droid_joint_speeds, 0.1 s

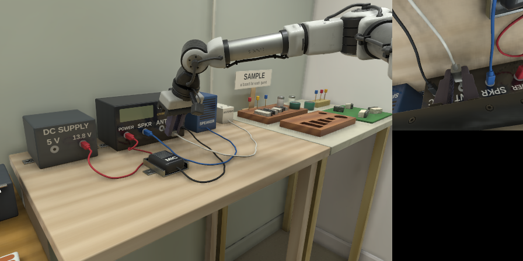R joints 61 102 -98 105 -100 63 -127, 818 -81 49, 41 -3 -91, 6 100 0, 15. Torso joints 616. Camera 237 387 277, 69 -66 -29, -69 -72 3

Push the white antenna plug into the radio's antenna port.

[-0.12, -0.03, -0.02, -0.21, 0.04, -0.01, -0.11, 1.00, 0.000]
